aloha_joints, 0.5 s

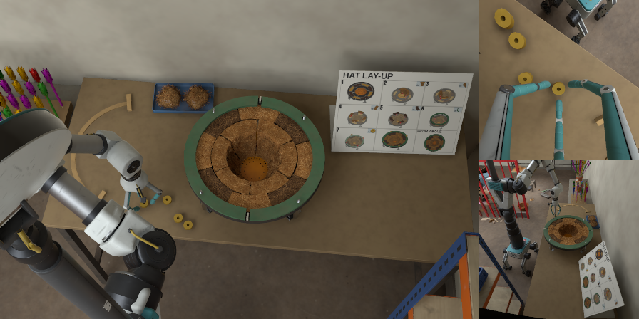R joints 126 9 130 124 -99 -38 -131, 242 -469 27, 0 1 -100, 97 24 0, 44, tips 0 -29 199, 24 14 200, -25 14 199. Torso joints 309. Base. Camera -336 156 1748, 17 -44 -88, -95 -31 -2
[2.201, 0.159, 2.261, 2.169, -1.725, -0.655, -2.291, 0.25, 0.000, -0.029, 0.199, 0.024, 0.014, 0.200, -0.025, 0.014, 0.199, 0.309, 0.000, 0.000, 0.000]

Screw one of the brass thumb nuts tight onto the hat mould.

[2.179, 0.187, 2.284, 2.159, -1.683, -0.634, -2.330, 0.25, 0.000, -0.028, 0.199, 0.023, 0.013, 0.200, -0.024, 0.013, 0.199, 0.309, 0.000, 0.000, 0.000]
